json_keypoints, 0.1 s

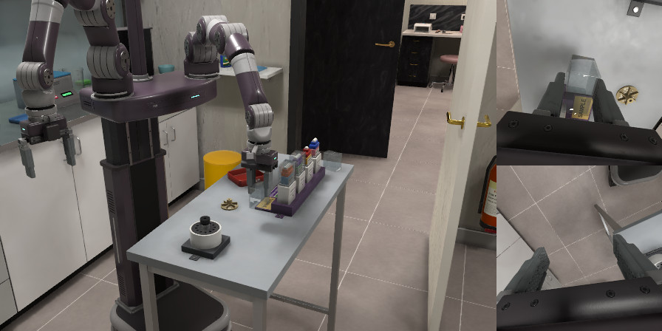R 246 -497 260, 0 0 -100, 0 100 0, 94. L 526 -28 116, 1 0 -100, -96 -26 -1, 41. Base. Camera 1335 -962 696, -62 68 -38, 74 67 -1
{"right": {"points": [246.1, -497.2, 379.8, 245.7, -553.9, 259.7, 245.7, -439.9, 260.0]}, "left": {"points": [524.7, -27.9, 235.9, 496.4, -36.3, 115.6, 555.6, -20.2, 116.2]}, "base": [0.0, 0.0, 0.000]}

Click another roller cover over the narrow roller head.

{"right": {"points": [245.8, -496.9, 380.0, 245.7, -553.6, 259.9, 245.6, -439.6, 260.1]}, "left": {"points": [505.3, -4.1, 278.0, 482.7, -10.3, 158.0, 528.3, 2.2, 158.0]}}
